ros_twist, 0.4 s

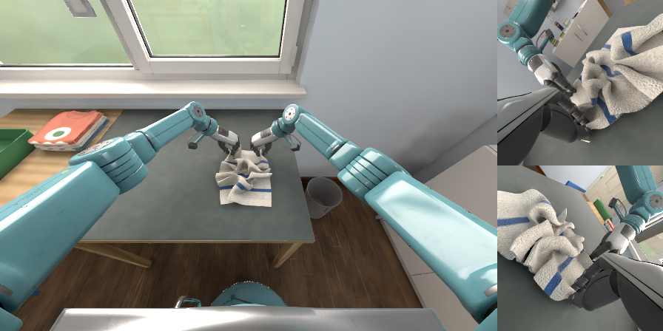R 642 -47 781, 18 1 -98, 3 100 1, 3, tips 15 34 125, 21 52 126, 4 52 127. L 650 76 782, 18 -1 -98, -1 100 -2, 0, tips 16 -37 126, 22 -53 126, 4 -51 126. Base. Head 0 52. Camera 169 0 1293, 62 0 -78, 0 -100 0

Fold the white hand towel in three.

right_twist: {linear: {x: 0.001, y: -0.016, z: 0.152}, angular: {x: 0.00, y: -0.24, z: 0.00}}
right_gripper: {position: 0.000}
right_thumb: {thumb_x: 0.010, thumb_y: 0.065, thumb_z: -0.049}
right_index: {index_x: -0.007, index_y: -0.047, index_z: -0.031}
right_middle: {middle_x: 0.001, middle_y: -0.024, middle_z: -0.016}
left_twist: {linear: {x: 0.000, y: 0.015, z: 0.151}, angular: {x: 0.00, y: -0.24, z: 0.00}}
left_gripper: {position: 0.000}
left_thumb: {thumb_x: 0.011, thumb_y: -0.068, thumb_z: -0.051}
left_index: {index_x: -0.007, index_y: 0.047, index_z: -0.033}
left_middle: {middle_x: 0.003, middle_y: 0.026, middle_z: -0.017}
cmd_vel: {linear: {x: 0.000, y: 0.000}, angular: {z: 0.000}}
head: {pan: 0.00, tilt: 0.00}
